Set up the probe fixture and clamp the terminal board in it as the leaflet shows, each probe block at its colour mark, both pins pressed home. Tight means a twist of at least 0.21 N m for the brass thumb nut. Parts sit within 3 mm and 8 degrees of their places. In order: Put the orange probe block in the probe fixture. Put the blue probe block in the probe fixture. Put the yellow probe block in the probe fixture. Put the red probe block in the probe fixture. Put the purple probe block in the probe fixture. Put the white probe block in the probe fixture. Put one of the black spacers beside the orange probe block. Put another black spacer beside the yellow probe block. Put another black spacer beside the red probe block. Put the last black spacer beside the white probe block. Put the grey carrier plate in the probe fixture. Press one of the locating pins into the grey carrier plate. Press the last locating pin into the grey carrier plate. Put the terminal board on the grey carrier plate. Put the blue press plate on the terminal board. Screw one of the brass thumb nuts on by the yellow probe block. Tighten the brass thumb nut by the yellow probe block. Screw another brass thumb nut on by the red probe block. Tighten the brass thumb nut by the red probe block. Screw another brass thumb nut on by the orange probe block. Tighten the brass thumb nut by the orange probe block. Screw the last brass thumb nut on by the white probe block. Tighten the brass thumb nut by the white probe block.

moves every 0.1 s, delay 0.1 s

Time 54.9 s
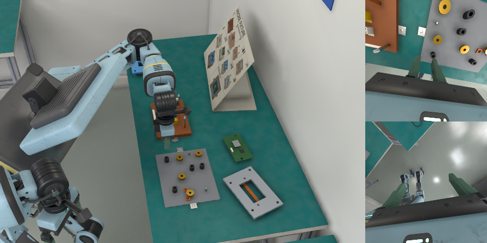C544 R426748409500600500471501404110e356701376 L484815545501600501519501402028e458751618

L500519489
L500513496e503501496
L500507499e501500500
Le500499500
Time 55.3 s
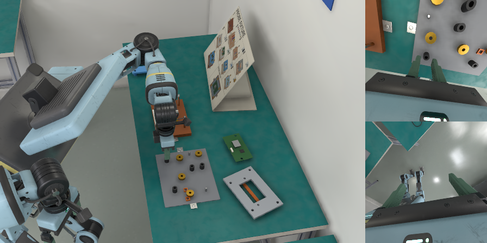C544 R426748409500600501471501404110e356701376 L484822540501600501519501402028e463752613

L500501500
hold
hold
hold
L500503501
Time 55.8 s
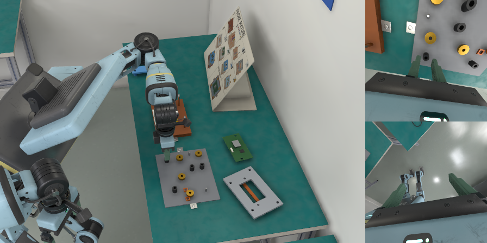C544 R426748409500600501471501404110e356701376 L484823540501600501519501402028e464752613

L501507501
L501512500
L500514499
L500512500
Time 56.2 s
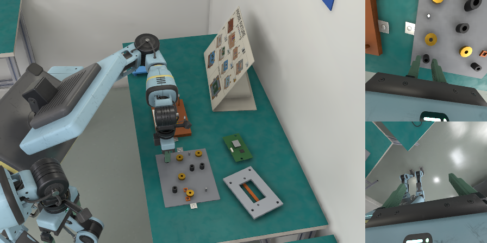C544 R426748409500600501471501404110e356701376 L484827541501600501519501402028e464753612

L500507500
L500503500
hold
hold
L500500500500500500472
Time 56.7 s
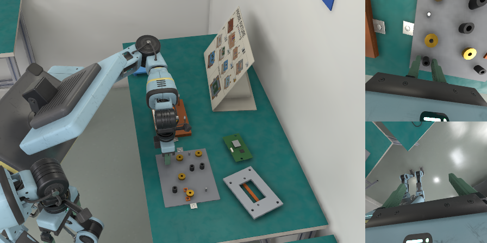C544 R426748409500600501471501404110e356701376 L484829541501600501519501402028e464755612

hold
hold
hold
L500497501
L500492503
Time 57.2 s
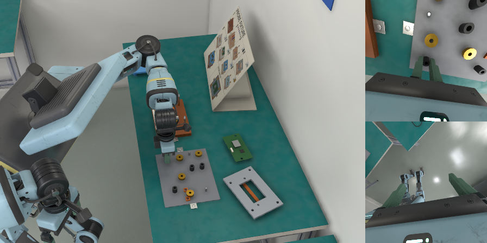C544 R426748409500600501471501404110e356701376 L484829541501600501519501402017e464755612

L502486510
L503481521
L505479533
L506479541
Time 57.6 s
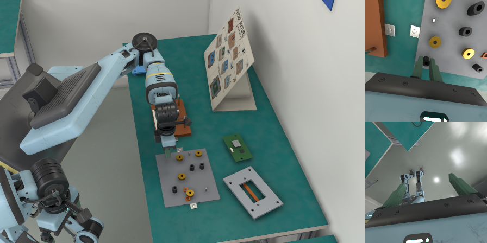C544 R426748409500600501471501404110e356701376 L485824545501600501519501402017e460754617

L507480546
L507482549
L508483551
L507485551
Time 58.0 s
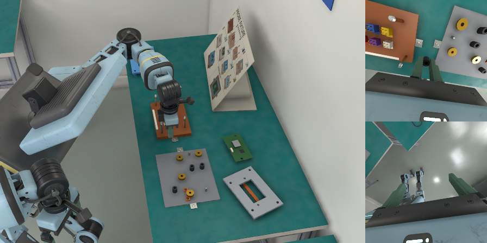C544 R426748409500600501471501404110e356701375 L488815565501600500519500402017e444757628

L508485552
L508485552
L508486552e477511507
L508488552e481511504
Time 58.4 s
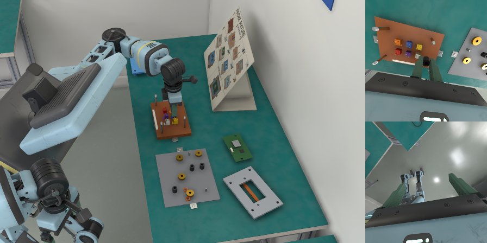C544 R426748409500600501471501404110e356701375 L490808587500600500519500402017e430761634

L508491550e485508504
L508495546e490505502
L506502539
L505508530
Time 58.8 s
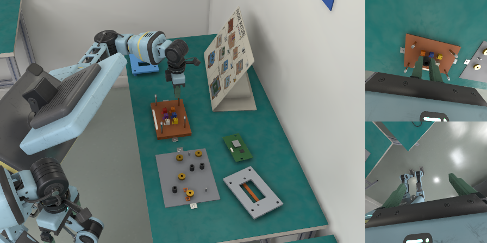C544 R426748409500600501471501404110e356701376 L493804609500600500519500402017e423764636

L503512519
L501512508
L501508501
hold
